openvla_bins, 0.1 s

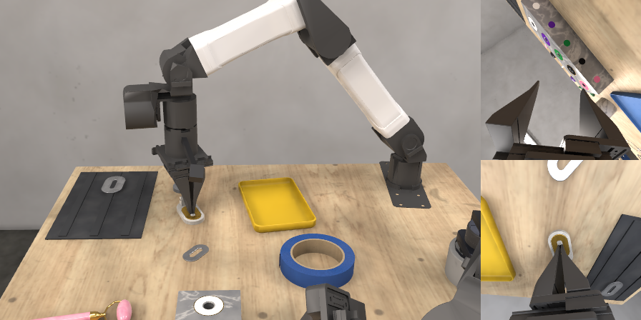R -88 84 963, -2 89 45, -92 17 -36, 3. L 53 199 485, -84 24 48, 2 91 -42, 75. Camera 504, 0 -91 -42

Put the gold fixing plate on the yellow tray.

129 126 127 128 129 126 12 128 128 128 128 128 128 255
